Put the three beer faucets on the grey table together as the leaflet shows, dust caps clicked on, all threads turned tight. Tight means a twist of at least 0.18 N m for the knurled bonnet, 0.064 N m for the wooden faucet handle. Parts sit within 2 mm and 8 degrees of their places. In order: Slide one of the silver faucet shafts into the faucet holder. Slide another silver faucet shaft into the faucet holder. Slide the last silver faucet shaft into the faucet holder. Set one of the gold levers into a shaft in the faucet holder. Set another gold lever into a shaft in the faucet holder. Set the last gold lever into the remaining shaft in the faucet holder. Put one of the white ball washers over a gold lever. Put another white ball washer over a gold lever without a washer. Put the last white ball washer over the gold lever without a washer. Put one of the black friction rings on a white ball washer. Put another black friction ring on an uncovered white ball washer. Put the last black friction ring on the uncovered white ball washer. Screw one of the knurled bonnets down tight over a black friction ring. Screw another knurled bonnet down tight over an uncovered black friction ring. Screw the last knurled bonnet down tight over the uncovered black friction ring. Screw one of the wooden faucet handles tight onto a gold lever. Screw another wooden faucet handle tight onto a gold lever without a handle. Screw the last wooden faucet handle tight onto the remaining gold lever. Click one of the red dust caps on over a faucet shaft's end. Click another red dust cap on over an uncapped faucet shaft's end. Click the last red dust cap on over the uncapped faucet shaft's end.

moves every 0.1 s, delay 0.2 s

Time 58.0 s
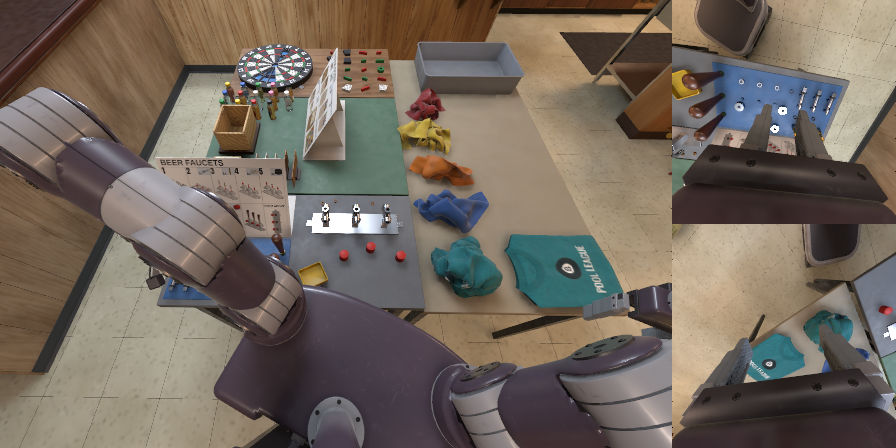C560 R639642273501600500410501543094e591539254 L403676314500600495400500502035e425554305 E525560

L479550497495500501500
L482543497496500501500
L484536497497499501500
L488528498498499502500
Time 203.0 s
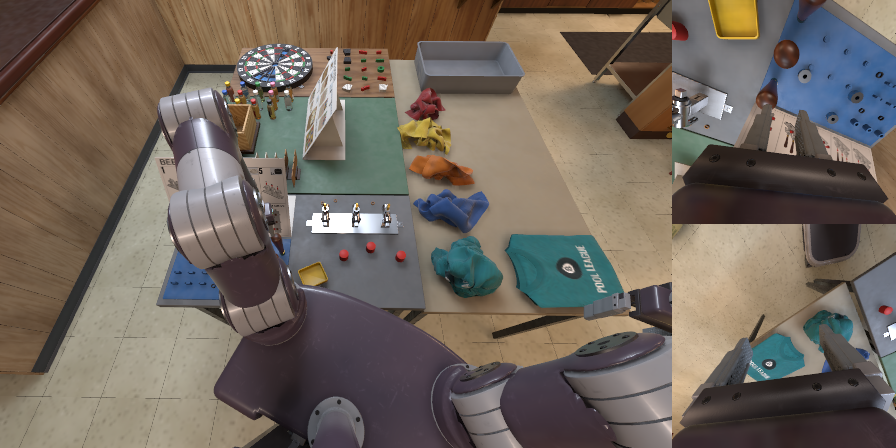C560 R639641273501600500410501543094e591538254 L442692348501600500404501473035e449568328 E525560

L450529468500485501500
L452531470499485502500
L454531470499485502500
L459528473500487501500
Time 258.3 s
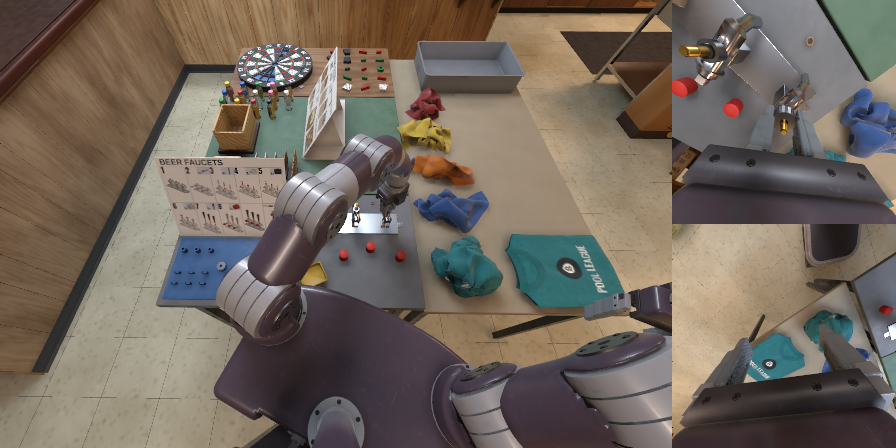C560 R639641273501600500410501543094e590538253 L545703380500600499588500547029e514599339 E525560

L499501498500544500500
L499501498500532500510
L499501498500518500509
L499500499500502500500
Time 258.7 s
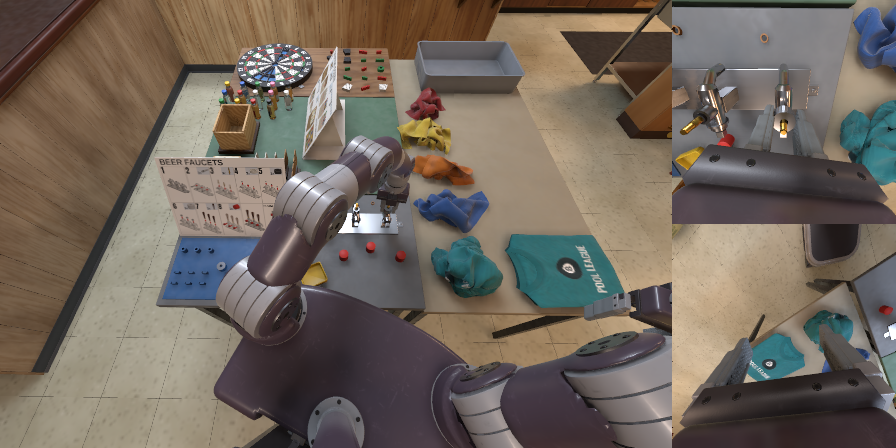C560 R639641273501600500410501543094e590538253 L545703380500600500597500474029e514599339 E525560

L499499500500478500500
L499499500500456500500
L499499499500446500500
L499499499500444499500
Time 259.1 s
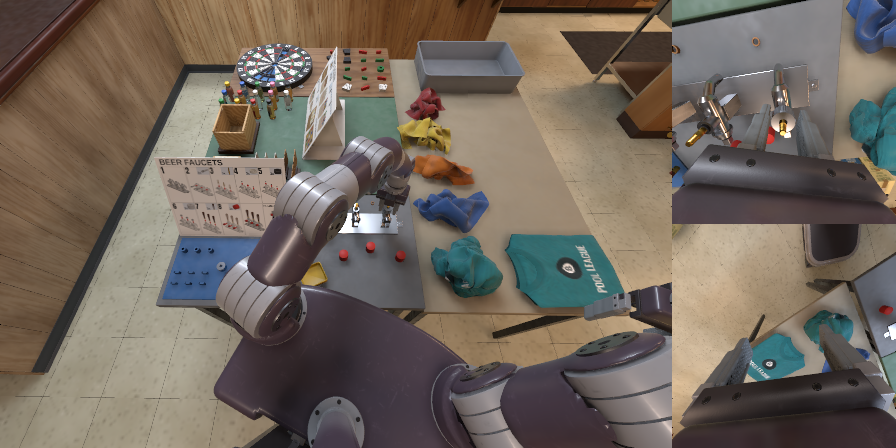C560 R639641273501600500410501543094e590538253 L545704380500600500596500473038e514599339 E525560

L499499500500443499500
L498499500499444500500
L498499499499445500500
L499499499500445500500
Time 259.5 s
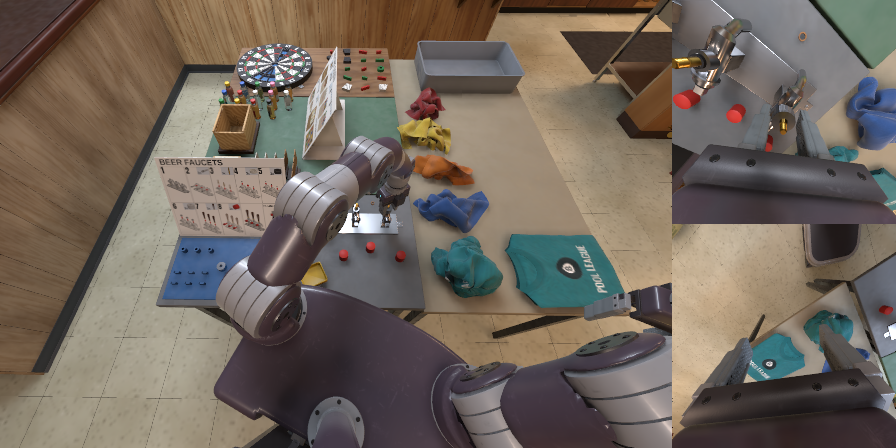C560 R639641273501600500410501543094e590538253 L545704380500600500584500554038e514599339 E525560

L499499499500444500500
L498499499500445499500
L498499499500445499500
L499499500499444500500
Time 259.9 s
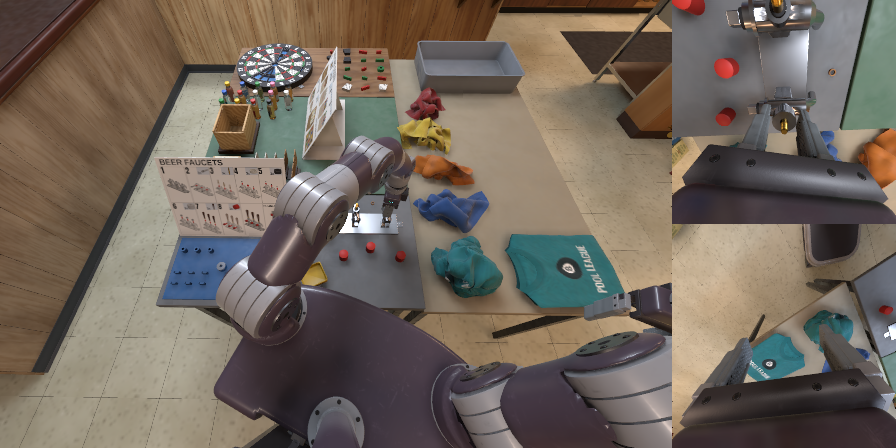C560 R639641273501600500410501543094e590538253 L545704380500600500514500599038e514599339 E525560

L499499500499444500500
L499499500500445499500
L498499499500444499500
L498499499500445500500
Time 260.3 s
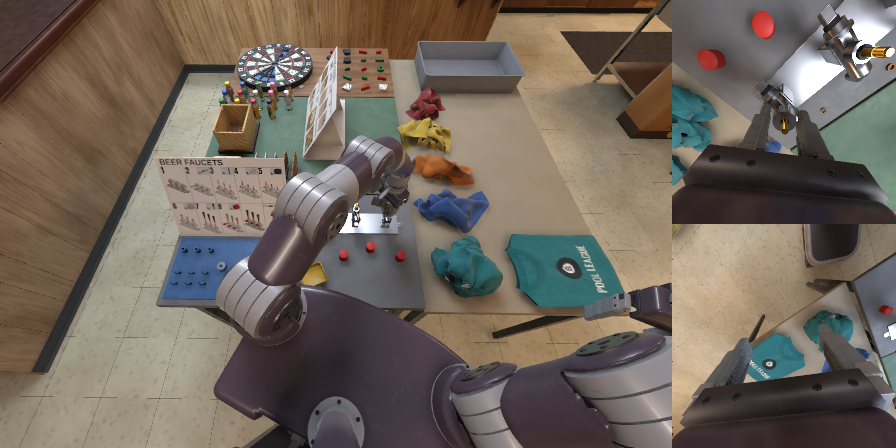C560 R639641273501600500410501543094e590538253 L545703380500600500435500576038e514599339 E525560

L499499499500445500500
L499499499500444499500
L499499500500444499500
L499499500499444499500
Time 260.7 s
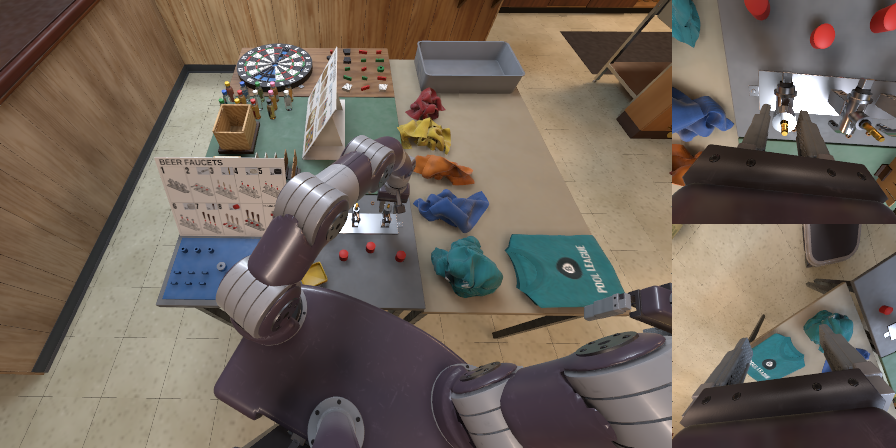C560 R639641273501600500410501543094e590538253 L545703380500600500400500501038e514599339 E525560

L499500500499444499500
L499499500500444499500
L498499499500444500500
L498499499500444500500
